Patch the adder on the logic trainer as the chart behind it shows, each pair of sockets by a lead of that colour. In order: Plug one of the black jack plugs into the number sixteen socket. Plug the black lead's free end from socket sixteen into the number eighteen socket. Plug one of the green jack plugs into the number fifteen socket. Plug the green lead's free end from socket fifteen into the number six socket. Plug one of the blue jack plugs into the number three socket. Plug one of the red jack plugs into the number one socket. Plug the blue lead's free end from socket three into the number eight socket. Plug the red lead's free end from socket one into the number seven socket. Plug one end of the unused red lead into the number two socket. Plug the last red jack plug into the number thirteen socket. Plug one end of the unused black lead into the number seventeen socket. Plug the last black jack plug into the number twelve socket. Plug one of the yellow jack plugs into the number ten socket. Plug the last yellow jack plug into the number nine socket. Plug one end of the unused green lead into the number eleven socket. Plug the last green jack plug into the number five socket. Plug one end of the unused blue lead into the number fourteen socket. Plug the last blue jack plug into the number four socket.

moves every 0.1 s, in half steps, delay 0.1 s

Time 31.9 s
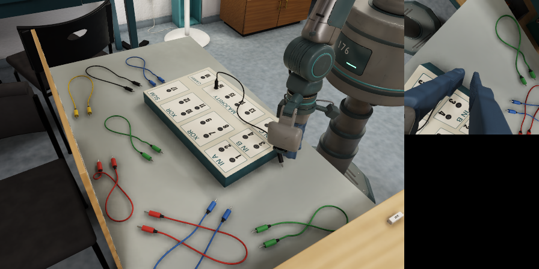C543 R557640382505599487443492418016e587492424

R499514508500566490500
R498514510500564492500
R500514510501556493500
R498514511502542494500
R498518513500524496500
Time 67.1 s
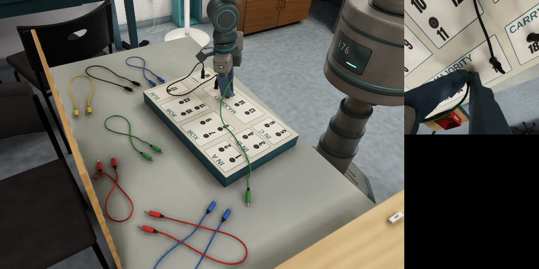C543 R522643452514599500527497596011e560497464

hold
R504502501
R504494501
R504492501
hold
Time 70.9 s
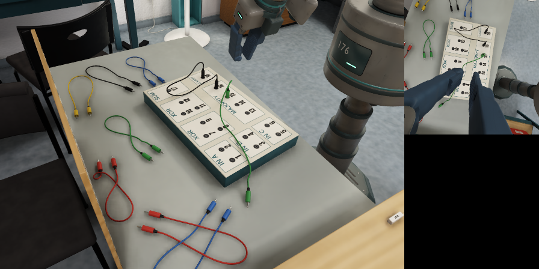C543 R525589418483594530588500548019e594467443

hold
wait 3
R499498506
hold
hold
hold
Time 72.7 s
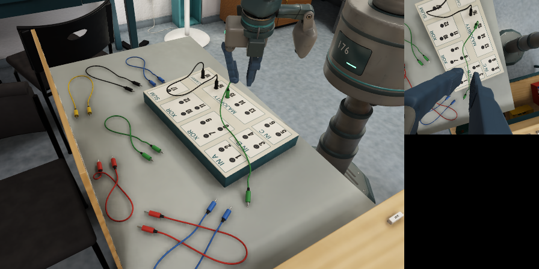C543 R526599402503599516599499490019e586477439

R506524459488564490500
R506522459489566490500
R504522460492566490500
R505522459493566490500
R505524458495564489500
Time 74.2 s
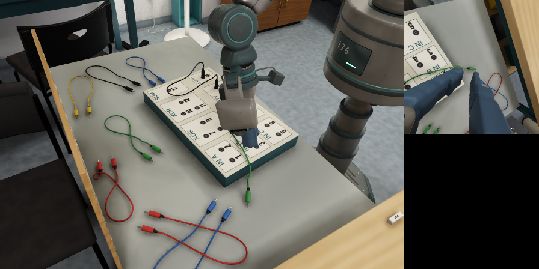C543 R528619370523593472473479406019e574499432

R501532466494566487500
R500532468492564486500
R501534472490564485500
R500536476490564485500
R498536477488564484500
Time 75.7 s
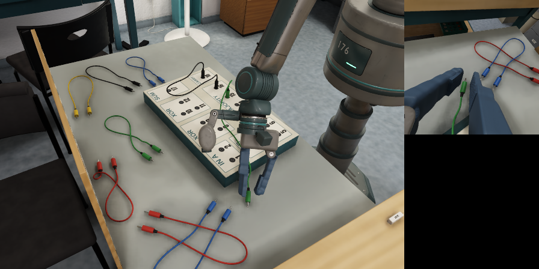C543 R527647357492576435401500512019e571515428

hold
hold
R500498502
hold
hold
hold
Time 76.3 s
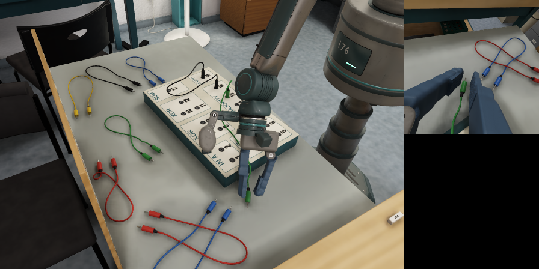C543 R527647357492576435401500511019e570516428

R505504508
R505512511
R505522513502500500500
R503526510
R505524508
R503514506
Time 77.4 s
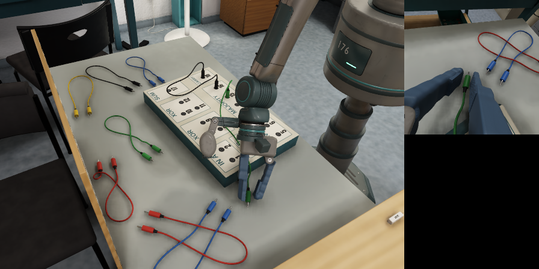C543 R527654359493576436401500511019e569520428

hold
hold
hold
R502496502
R502492502
R502480502
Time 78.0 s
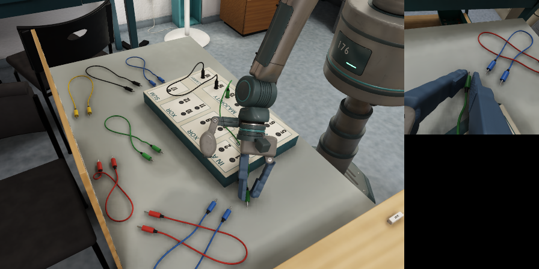C543 R527654359493576436401500511010e569520428

R500468502
R500456502
R500452502
R502460504
R502474502
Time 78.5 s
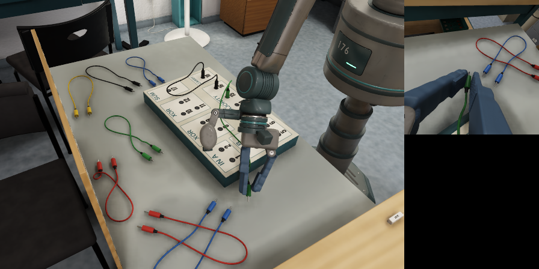C543 R527646359492576436401500512010e571514429

R502486502
hold
hold
hold
R502492504502498498500
R502484504506496497500
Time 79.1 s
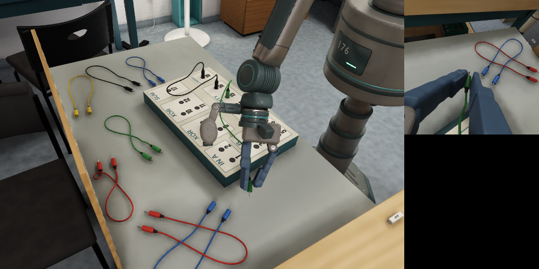C543 R527643359493576436401500511010e571511429

R502476504512494495500
R507472505515492492500
R507468513521488488500
R513466527527484485500
R520468549537482483500
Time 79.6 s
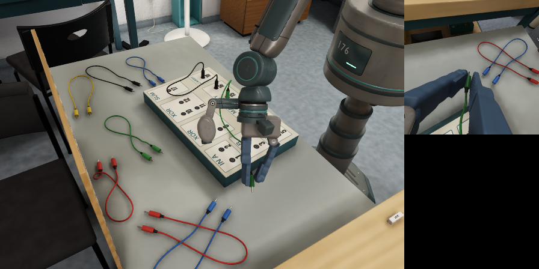C543 R528639359499582442400504507010e573507429

R529472570545478481500
R537480596553476483500
R541488617560474488500
R545492628564476499500
R546496632566476509500
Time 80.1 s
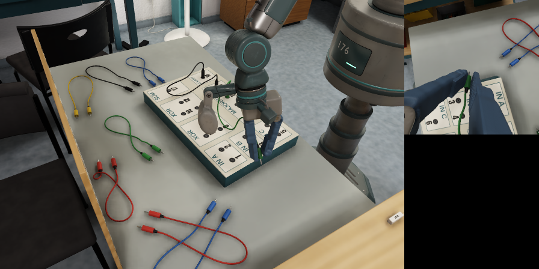C543 R535633378520596480402519492010e575501430

R542494624562478523500
R536498615558478533500
R529500598553478537500
R523506582546480535500
R518516561534484530500
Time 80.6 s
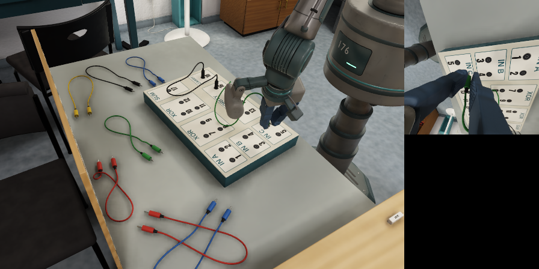C543 R544633406500595531402506482010e585493425

R512524544526488522500
R508526525514494512500
R505522512
R503512505
hold
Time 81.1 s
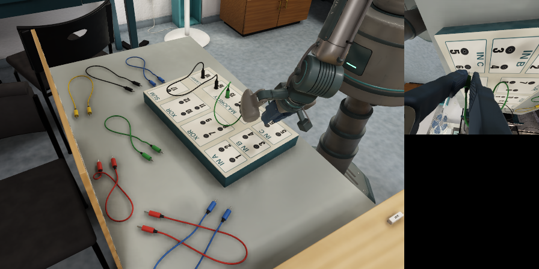C543 R547638415482586547404495474010e588498418

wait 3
R501498502
hold
hold
R503500503
hold
R505502503502500500500
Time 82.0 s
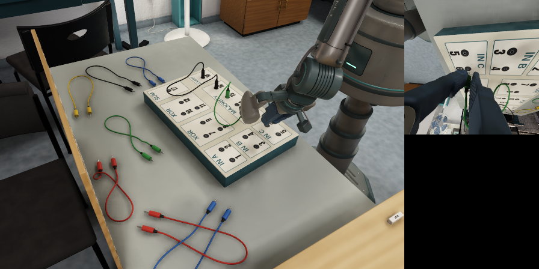C543 R547639416482586547404495474010e588498418

R505504503
R505504503
R503502503
R503502503
R501506502
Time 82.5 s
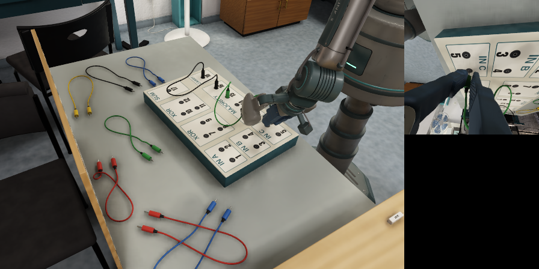C543 R548640416482586548404495474010e588499417

R502510500
R500514500
R501510502
R501506502
hold
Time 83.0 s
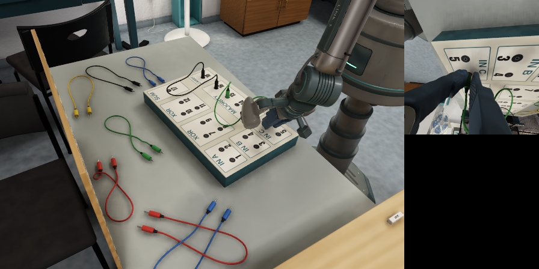C543 R548643416482586548404495474010e588502416

hold
R500498502498500501510
R498496501498500501506
hold
R500496502496500499500
R501496504481500495500
R502494509464500489500
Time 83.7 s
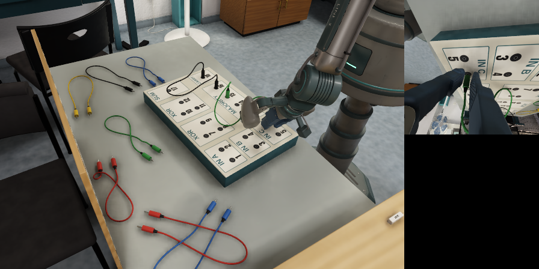C543 R547643415482586547404494474016e587501416

R503494511452500486500
R504494509450500486500
R502494507459500490500
R501496504473500493484
R501498502486500497500
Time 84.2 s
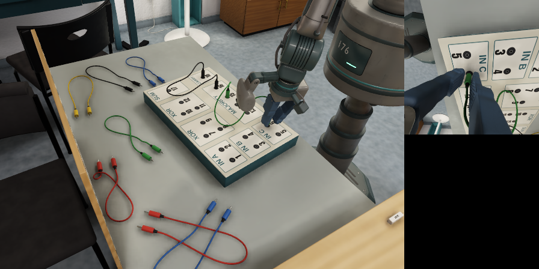C543 R547642417490598515403494476016e582490430

hold
hold
hold
R503498503
hold
R503500503
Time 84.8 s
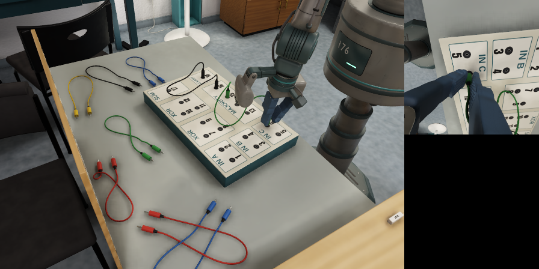C543 R547642417492599509403494476010e581489433

hold
hold
R501502502500500498500
R501504502503500497500
R501510502
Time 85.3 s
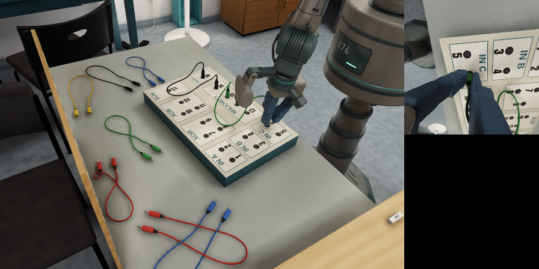C543 R547642417492599509403495476010e580489433

R501516502
R503520503
R503524503
hold
hold
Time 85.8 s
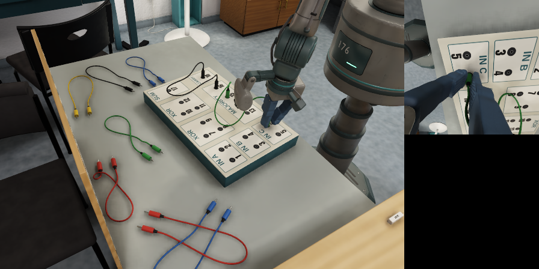C543 R547644417493599510403496476010e580491432

R501504502
R501494502
R501492502
hold
hold
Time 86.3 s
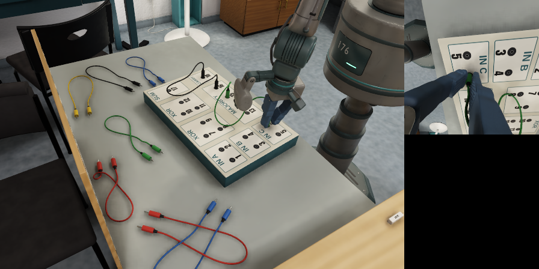C543 R547644417494599510403496476010e580491432

hold
hold
R501490502
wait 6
R501496502502500500511
R500498502
R500496502500500500500
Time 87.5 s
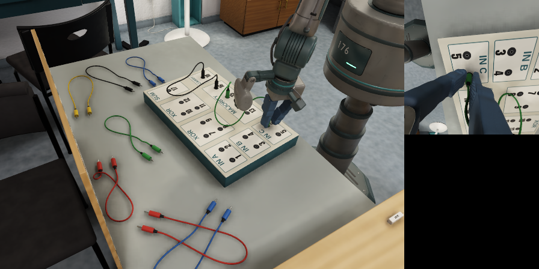C543 R547644417493599511403496476019e580491432

R500490500
R500466498
R503440495
R503412486493502496500
R498400475484504490500
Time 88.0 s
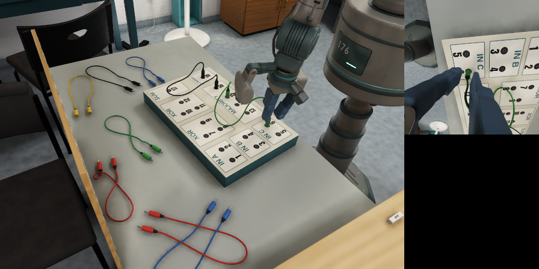C543 R547636416493599510403496476021e582486433

R484416449473506483500
R474446422464506479500
R461474394456508478500
R451488377452510477500
R447494367453512482500
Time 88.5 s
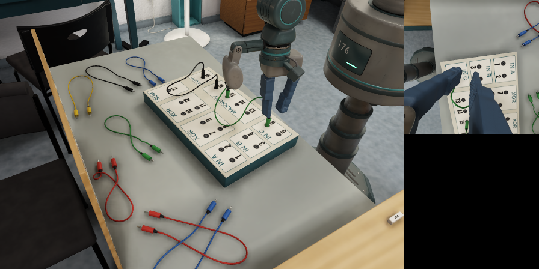C543 R541621398508598483402505481021e583478440

R445496366457514490500
R443498368462518500500
R442502370463520505500
R444518374466524515500
R446536384468526522500
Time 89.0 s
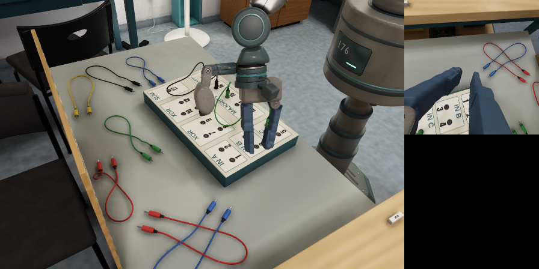C543 R527621365507587451400504492021e576492435

R458552412475526525500
R468556443479524523500
R476554468484522520500
R480550480486520518500
R484550488488518518500
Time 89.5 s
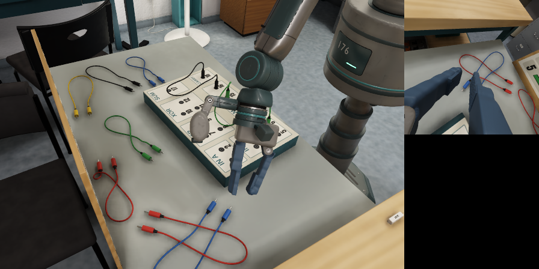C543 R518633347481576438402487513021e575507426

R488550492490516518500
R488548498490514516500
R488542502492512512500
R490534504
R494526504498504504500
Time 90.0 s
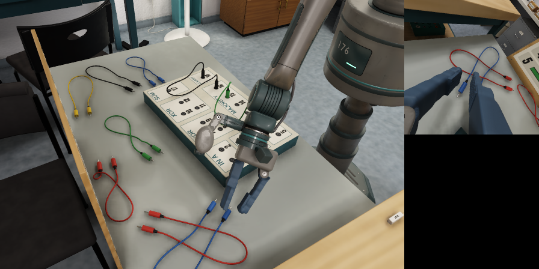C543 R514645346465568436406476526021e575518421

R496514504
hold
hold
hold
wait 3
R502506500
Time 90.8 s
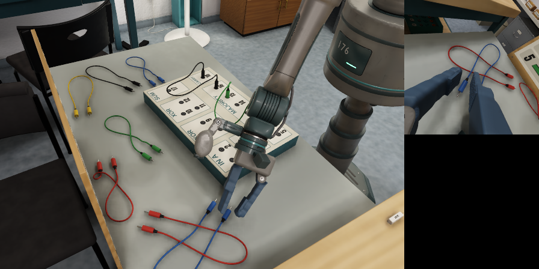C543 R514648346464567436407475527021e575522421

R500516500
R498526500
R494526502
R496522504498502500500
R498512504498502500492
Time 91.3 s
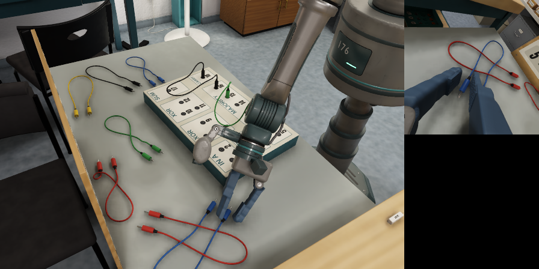C543 R513653346464567436407475527021e574527420

R500510504
R500510504502500500485
hold
hold
hold
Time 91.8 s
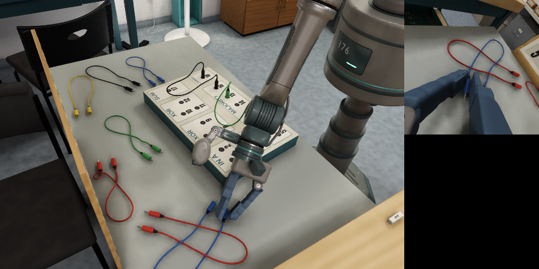C543 R513654346463567435407476528009e574529420

R502506502500500500497
R502506502500500500497
R502506502500500500497
hold
hold
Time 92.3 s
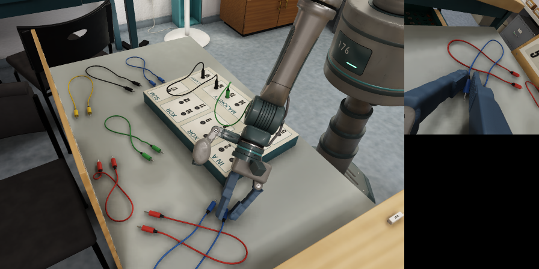C543 R513654346463567435407476528009e574529420

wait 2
R510502508502506498500
R524498515502512498500
R543498526500520498500
R540498523500518498497
hold
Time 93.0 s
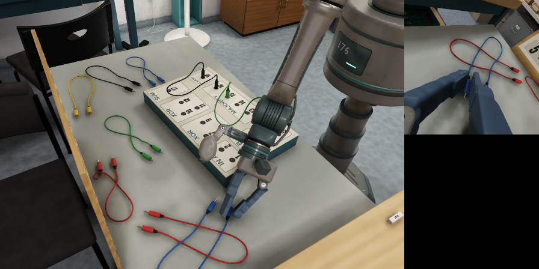C543 R516654348459567438409476534008e576526418

R507504509
hold
hold
hold
hold
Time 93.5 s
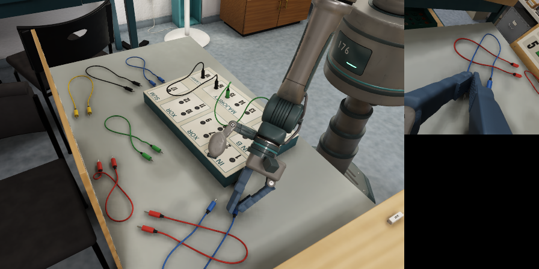C543 R519653349457567440411477538000e577524417

R501504504
hold
R500496502
hold
R500498502
hold
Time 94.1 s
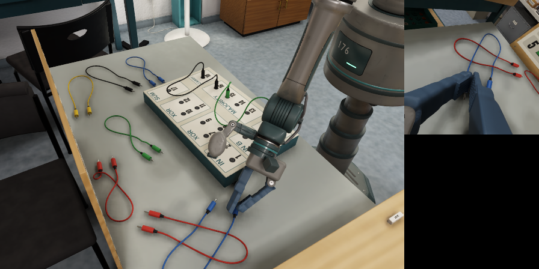C543 R519653349457568440411477538001e577523417

hold
R500496502500500500516
R498494502500498500500
R502486502500492500500
R506478499498484502500
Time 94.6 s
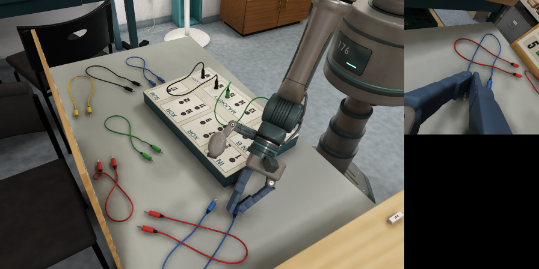C543 R519653349457568440410477538002e577523417

R508478497498482502500
R508480497500486502500
hold
R504494502500498500500
R502498502
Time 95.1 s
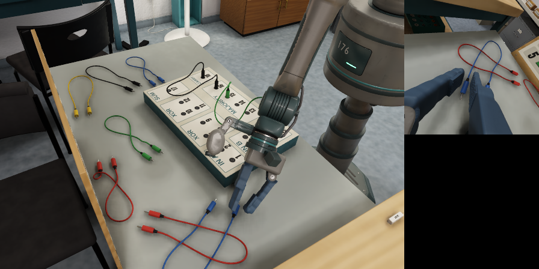C543 R520649348463567436407476528017e576520419

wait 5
R502496502
hold
hold
R498502504496504500500
R496510506490510500500
R494518506486514501500
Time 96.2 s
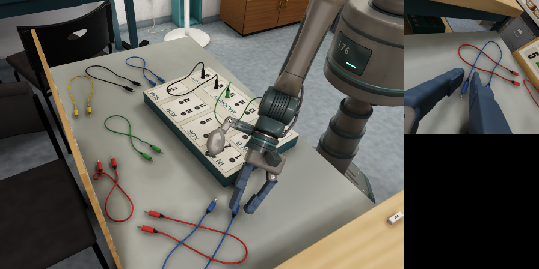C543 R520649348463567436407476529017e576521419

R494520504484516501500
R496518504488514501500
R499510504492510501500
R498504502
hold
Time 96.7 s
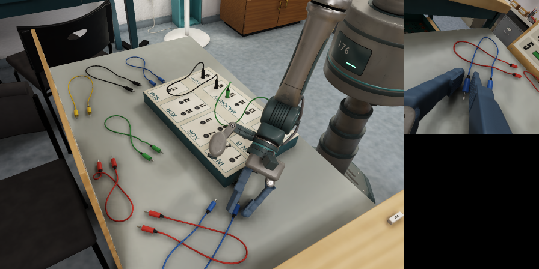C543 R519653349455560434411479541017e576527418

R498504502500500502484
hold
hold
hold
R500502502
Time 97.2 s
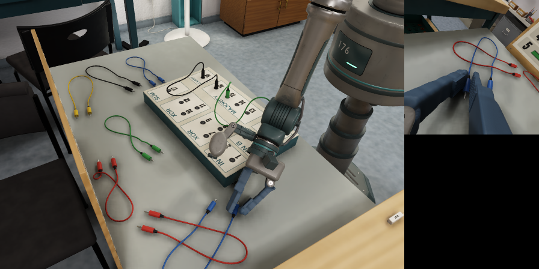C543 R519654349455559433412479542009e576528418

R500498502
R500492502
R500480502
R500468502
R502458500
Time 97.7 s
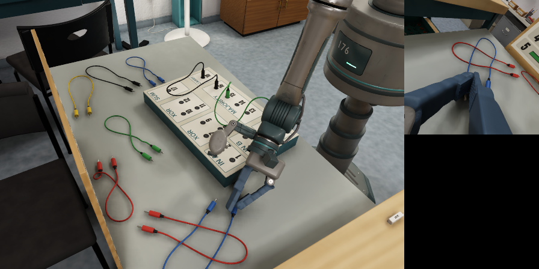C543 R518652350454559434412479542000e576526418

R502462500
R502480502
hold
R500496502500500500520
R502486502
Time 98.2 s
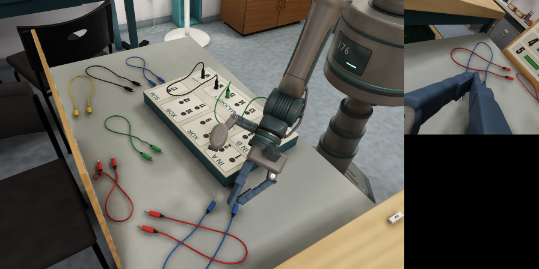C543 R518647349454559434412479542000e577521419

R502472502
R505464503504490499500
R507464503510476496500
R505466505514466496500
R507472507516460494500
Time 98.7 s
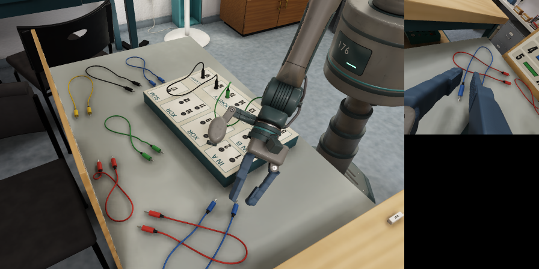C543 R519640349462563432408479532020e576515421

R508476508514458495500
R508478508512458496500
R511476511512458497500
R512476512512454498500
R514470513510448500500
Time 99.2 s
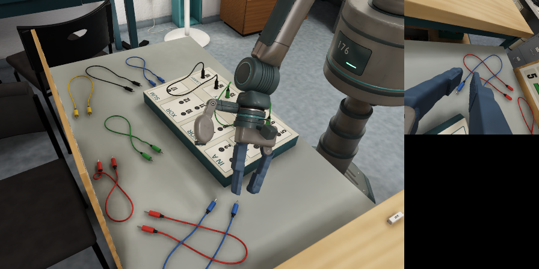C543 R521635350488571431402480495020e572510428

R514468517508442500500
R515464521506436500500
R517464524505434503500
R516464527503434507500
R517462527499434507500
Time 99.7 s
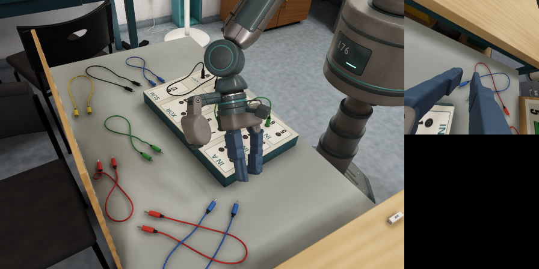C543 R524627354521576438418480446020e569512432

R516460529496434510500
R517462532493436510500
R518464536493436511500
R518468538492436512500
R519472540489436513500
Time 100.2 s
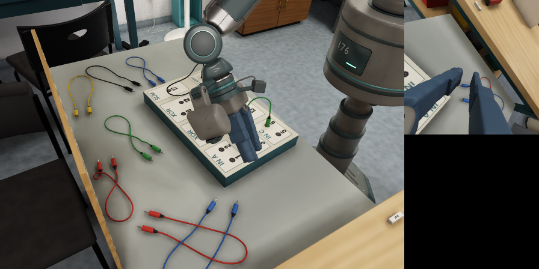C543 R528618362544577455462471412020e567515434

R520476544490438512500
R521480548490438512500
R519484548493436513500
R520488547495436513500
R520492547496436511500
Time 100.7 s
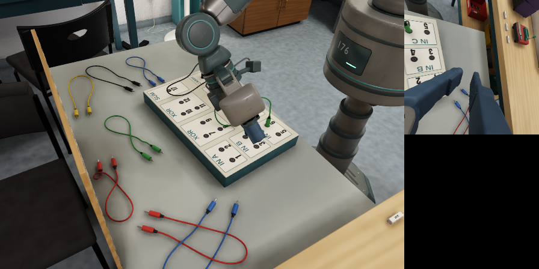C543 R532614373554581476516462409020e567514434

R519496549500436509500
R516498550503434507500
R516498548508434506500
R515500545510436504500
R514500545513436503500
